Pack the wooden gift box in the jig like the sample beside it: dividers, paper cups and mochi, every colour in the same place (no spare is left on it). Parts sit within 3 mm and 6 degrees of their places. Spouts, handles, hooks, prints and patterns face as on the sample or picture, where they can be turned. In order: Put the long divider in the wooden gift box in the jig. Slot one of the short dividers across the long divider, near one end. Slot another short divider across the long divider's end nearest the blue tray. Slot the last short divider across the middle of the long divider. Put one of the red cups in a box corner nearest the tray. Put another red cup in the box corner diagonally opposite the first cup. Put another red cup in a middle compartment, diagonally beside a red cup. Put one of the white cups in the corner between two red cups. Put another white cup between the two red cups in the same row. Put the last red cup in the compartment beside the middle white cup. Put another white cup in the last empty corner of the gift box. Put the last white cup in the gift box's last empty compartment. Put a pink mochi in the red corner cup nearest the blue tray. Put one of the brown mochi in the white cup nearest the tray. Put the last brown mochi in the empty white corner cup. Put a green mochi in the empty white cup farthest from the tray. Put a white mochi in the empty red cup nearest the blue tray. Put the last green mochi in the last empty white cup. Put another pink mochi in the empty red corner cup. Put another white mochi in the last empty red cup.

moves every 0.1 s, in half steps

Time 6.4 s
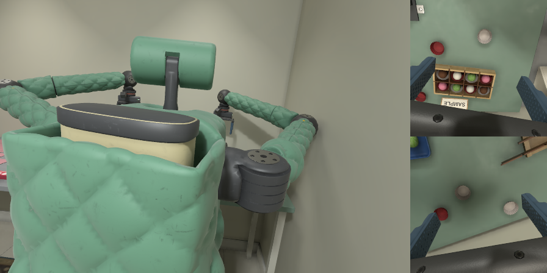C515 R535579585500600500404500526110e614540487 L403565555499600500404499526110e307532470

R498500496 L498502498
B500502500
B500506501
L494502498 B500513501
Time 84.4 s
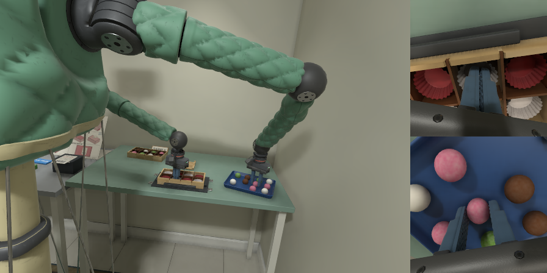C515 R582631522500600500424501565028e577496424 L477630513500600500410500544002e363531544

hold
R498498498502500500509
hold
R498500498500500500500
hold
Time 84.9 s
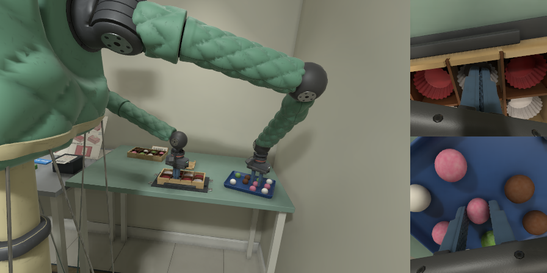C515 R582631522500600500424500565028e577495424 L477630513500600500410500544002e363531544

hold
hold
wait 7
R498494500 L498472498
R498486500 L494444500
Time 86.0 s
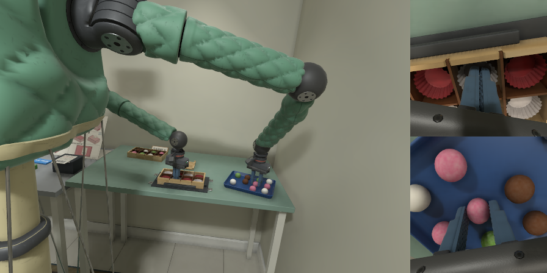C515 R582631522500600500424500565028e577495424 L477629513500600500410500544002e363530545

R498472498 L474422500
R492458497 L448420502e461454533
R474442498 L417440506e437458535
R452436500500502500500 L395468506e417472530
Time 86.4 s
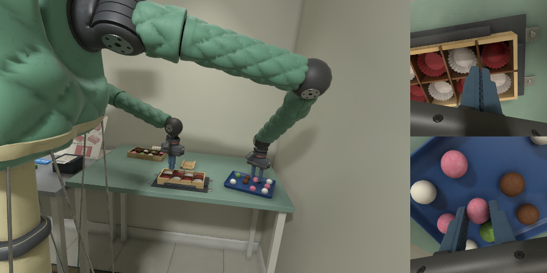C515 R581623522500600500424500565028e578492420 L468613514500600500410500544002e353521551

R424456502500504500500 L381484505e404482523
R400486502500506502500 L381486507e404478519
R390502501500506500500 L383488509e402474516
R392506502500506500500 L385488507
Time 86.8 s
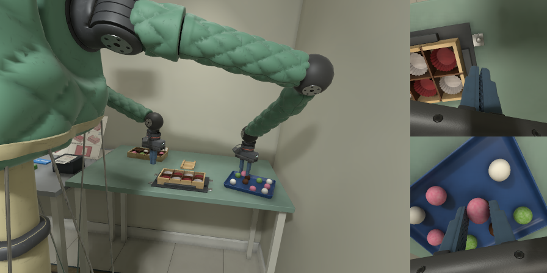C515 R562618523500600500427500568028e579491420 L444610515500600500410500544002e330517556

R390504501500506500500 L385486505
R394502500500506502500e493514538 L395488506e408476503
R392502500500506502500 L417492504e432476501
R390504501500506500500 L444494502
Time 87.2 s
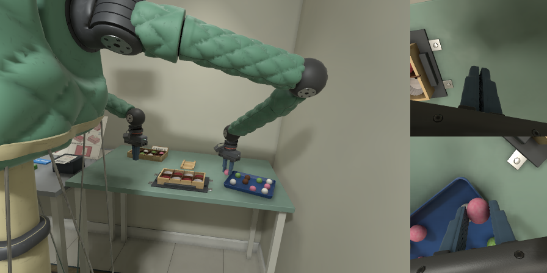C515 R540618524500600500430500571028e578493425 L422607517500600500410500544002e310512556

R392504502500506500500 L474498500
R394504502500506500500
R394504502500506500500
R402504500500504500500e484524553
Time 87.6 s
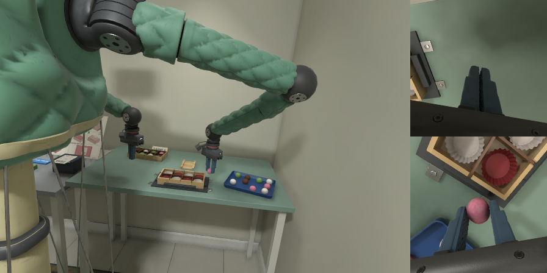C515 R517619524500600500433500574028e575499433 L419607517500600500410500544002e307512556

R422502500500504500500 L496500498
R448500500
R474500498
hold
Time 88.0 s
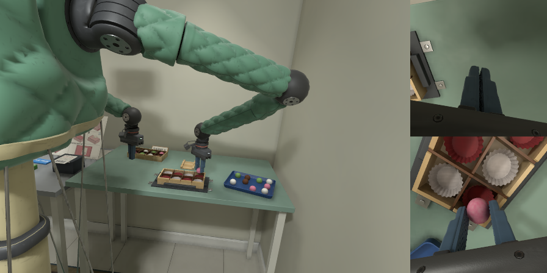C515 R506619525500600500434500575028e573501439 L419607517500600500410500544002e307512556

hold
hold
hold
hold
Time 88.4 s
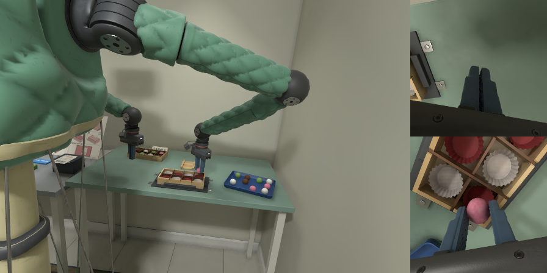C515 R506619525500600500434500575028e573501439 L419607517500600500410500544002e307512556

L496502500
hold
hold
hold
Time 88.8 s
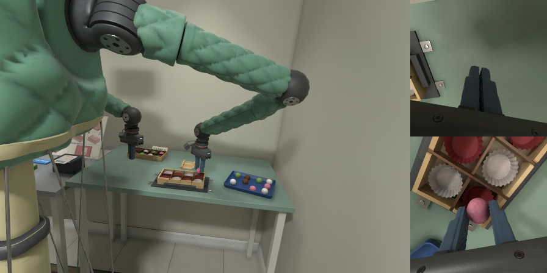C515 R506619525500600500434500575028e573501439 L419607517500600500410500544002e307512556

R498514498
R498530498500502500500
R496536498
R498530500
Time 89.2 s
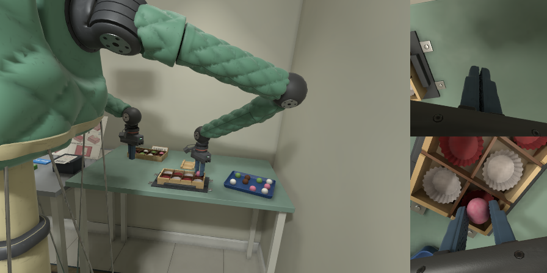C515 R506625525500600500435500576028e572504440 L419607517500600500410500544002e307512556

R498522498
R498512498500500500510
R498504498500500500504
hold
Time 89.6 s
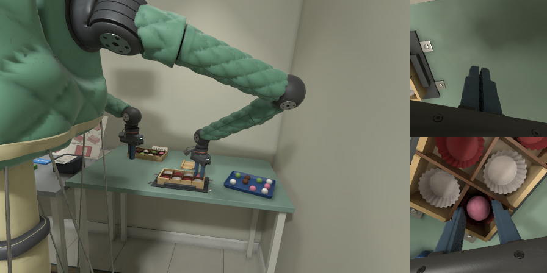C515 R506627525500600500435500576036e572505441 L419607517500600500410500544002e307512556

hold
hold
hold
R498472500
R504448498
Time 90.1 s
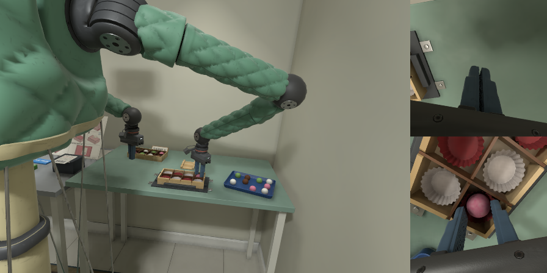C515 R506623525500600500435500576032e572504440 L419607517500600500410500544002e307512556

R536446499e514464479
R574470500500500500506e514468471
R602488504e512474469
R612504503e510482471
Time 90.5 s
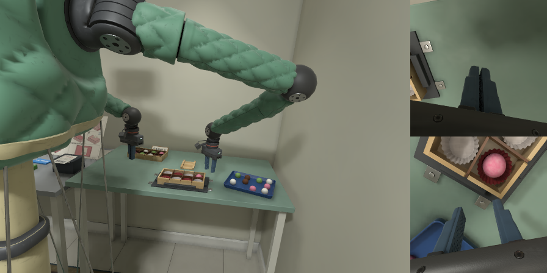C515 R523618525500600500435500576038e576497433 L419607517500600500410500544002e307512556

R616510505e508484477
R614512505e505490482
R614510505e503494490
R614508503e503494492
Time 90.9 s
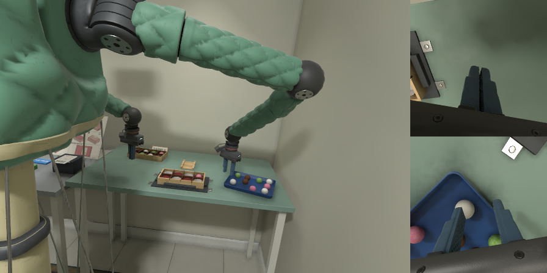C515 R548620527499600500435500576038e577494427 L419607517500600500410500544002e306512556

R612508503
R604508502
R584506503
R554504500
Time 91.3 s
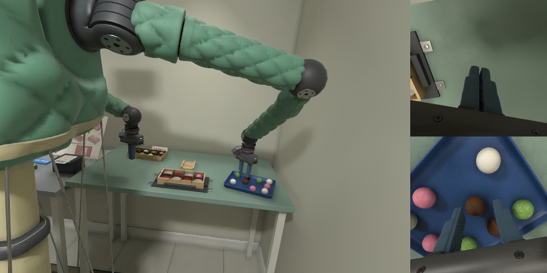C515 R567622528499600500435500576038e578493424 L419607517500600500410500544002e306512556

R524502500
hold
hold
hold
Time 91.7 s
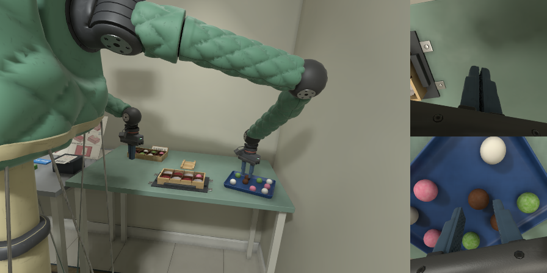C515 R569622528500600500435500576038e578494424 L419607517500600500410500544002e306512556

R496518498
R496534498
R496540498
R498534500
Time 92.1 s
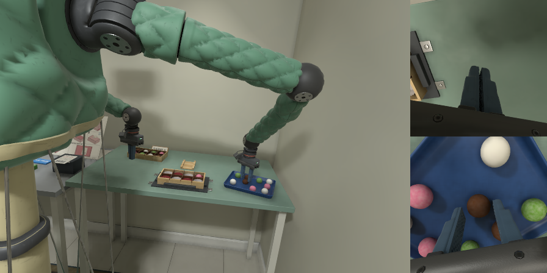C515 R569628527500600500435500576038e577496426 L419607517500600500410500544002e306512556

R498526498
R498514498e494508522
R498504498502500498500
hold
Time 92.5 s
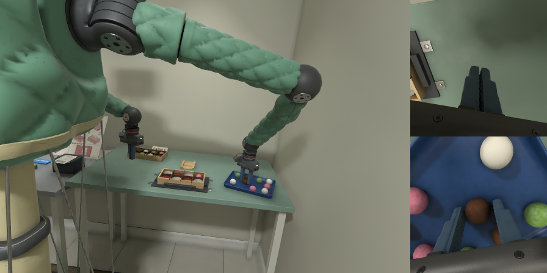C515 R569631528500600500435500576038e576497428 L419607517500600500410500544002e306512556

hold
R498500498500500500497
R498500500500500500496
hold
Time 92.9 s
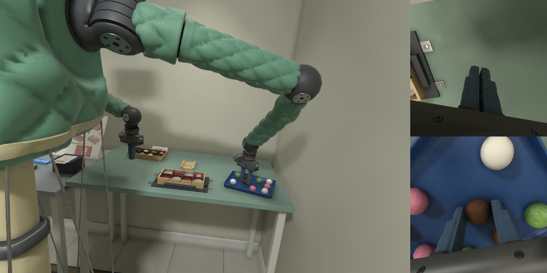C515 R569631528500600500435500576034e576497428 L419607517500600500410500544002e306512556

R498500498500500500497
hold
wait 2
R498500498500500500497
R498500498500500500496
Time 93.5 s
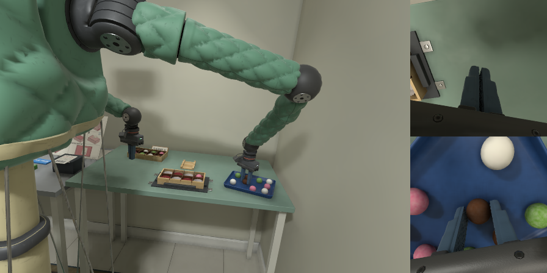C515 R569631527500600500435500576031e576497428 L419607517500600500410500544002e306512556

R498500500500500498509
R498500500500500498497
R496500498500500500496
R496500498500500500509
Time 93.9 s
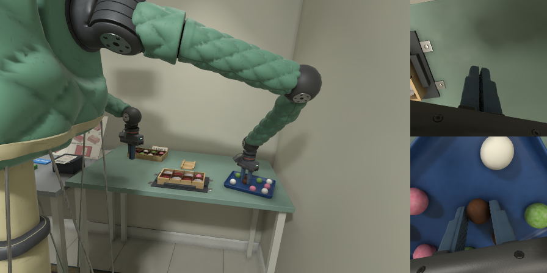C515 R569631528500600500435500576029e576497428 L419607517500600500410500544002e306512556

R498500498500500500497
hold
R498500498500500500509
hold
R498498498500500500497
R498498498500500500509
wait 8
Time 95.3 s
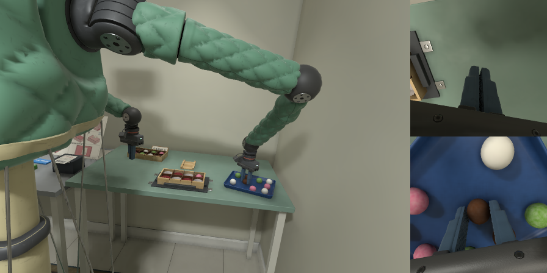C515 R569631527500600500435500576029e576497428 L419607517500600500410500544002e306512556

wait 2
R498496498
R498488498
R498472500
R494458498
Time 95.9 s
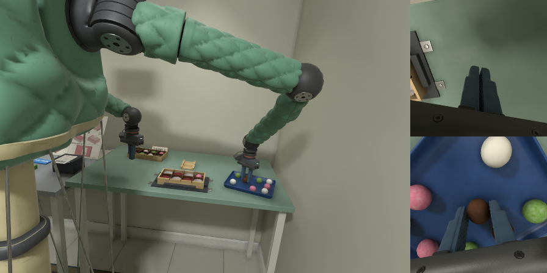C515 R569629527500600500435500576029e577496427 L419607517500600500410500544002e306512556

R475444492
R451438486
R423460480
R402488474e499498508
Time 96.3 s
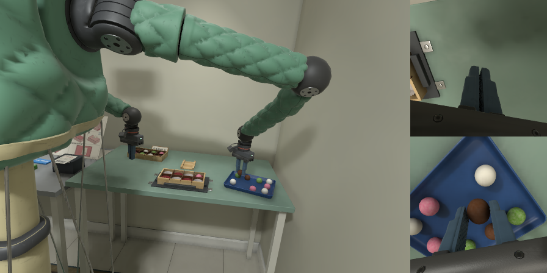C515 R558618524500600500435500576029e578492421 L419607517500600500410500544002e306512556

R392504472
R392504471
R390504469
R390504469
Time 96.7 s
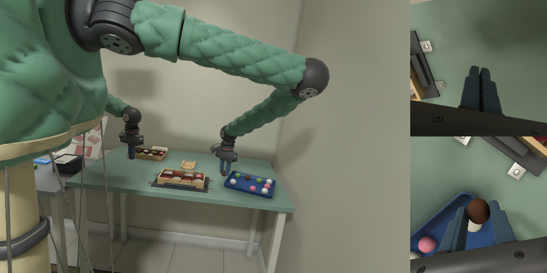C515 R536618519500600500435500576029e578493422 L419607517500600500410500544002e306512556

R390504469e494516528
R390504471500498500500e491518535
R394502472
R404504472
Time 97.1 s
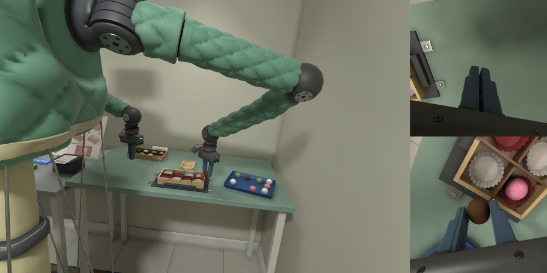C515 R513619513501600500434500575029e577496426 L419607517500600500410500544002e306512556

R425504478
R451502486
R475500492
hold
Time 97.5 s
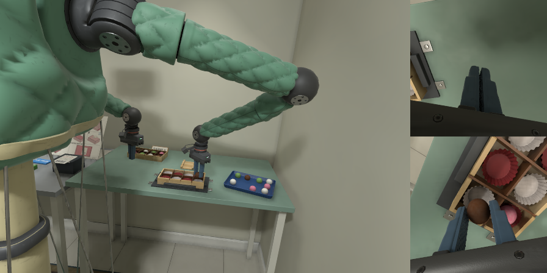C515 R505619510500600500434500575029e576500429 L419607517500600500410500544002e307512556

hold
R498500500
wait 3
R498500500
hold
hold
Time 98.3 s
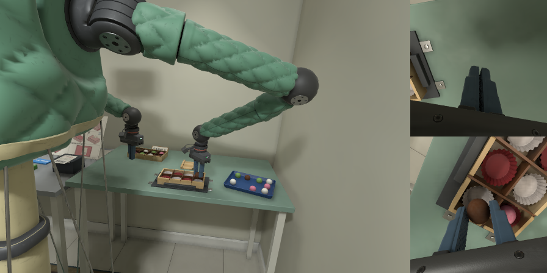C515 R505619511500600500434500575029e576500430 L419607517500600500410500544002e307512556

hold
R498516498
R498530498
R498536498
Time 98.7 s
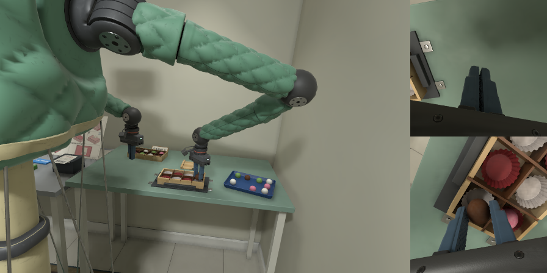C515 R505623511500600500434500575029e575501430 L419607517500600500410500544002e307512556

R498532498e492512521
R498522498
R498512500500500500510
R498506498500502500504
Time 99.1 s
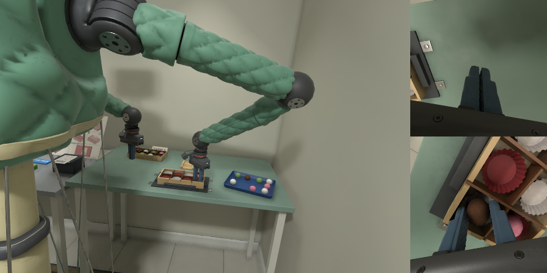C515 R505627511500600500434500575037e574503432 L419607517500600500410500544002e307512556

hold
R498502498500500500500
hold
hold
hold
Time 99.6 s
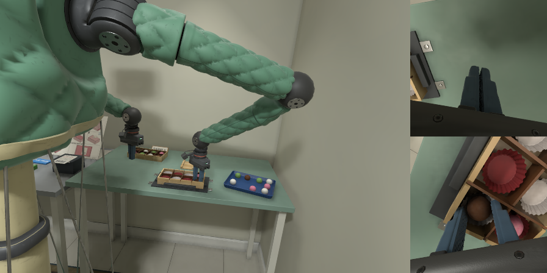C515 R505627511500600500434500576033e574503432 L419607517500600500410500544002e307512556

R498474498 L484502499
R504448500 L468502502
R533446515 L446502502
R568466527500500500505 L432500503e442482494
